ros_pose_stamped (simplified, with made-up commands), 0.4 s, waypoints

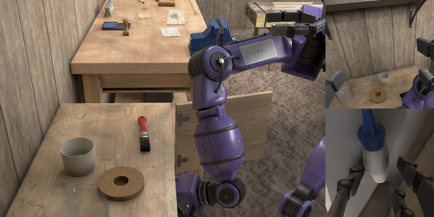R 675 -346 693, 40 -85 -33, 27 -24 93, 55. L 557 -103 1238, 54 -84 -7, -83 -55 10, 128. Camera 1225 250 1423, -63 -61 -48, -70 72 0
right_pose: {position: {x: 0.6746, y: -0.3456, z: 0.6933}, orientation: {x: 0.782, y: 0.235, z: 0.085, w: 0.572}}
right_gripper: {position: 0.0553}
left_pose: {position: {x: 0.5567, y: -0.1035, z: 1.2379}, orientation: {x: 0.660, y: -0.316, z: 0.582, w: 0.356}}
left_gripper: {position: 0.1280}

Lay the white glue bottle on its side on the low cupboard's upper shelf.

right_pose: {position: {x: 0.6150, y: -0.2800, z: 0.7092}, orientation: {x: 0.796, y: 0.298, z: 0.026, w: 0.526}}
right_gripper: {position: 0.0554}
left_pose: {position: {x: 0.5565, y: -0.1035, z: 1.2381}, orientation: {x: 0.660, y: -0.316, z: 0.582, w: 0.356}}
